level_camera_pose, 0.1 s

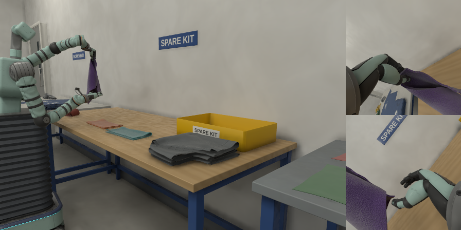R -588 137 1935, -3 -21 98, 100 0 3, 44, tips 12 11 104, 18 68 105, 4 68 105. L -622 -116 2020, -2 91 41, -38 37 -85, 0, tips 13 -33 105, 18 -42 106, 2 -40 105. Base. Camera 349, 0 16 99, 100 0 0
R353534734497479598600500503044t500500500i500500500m500500500 L345471755498591541462537415000t500500500i500500500m500500500 B500500500

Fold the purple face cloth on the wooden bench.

R353534734497479598600500503045i500499500 Lt503470484i497521489m502509495
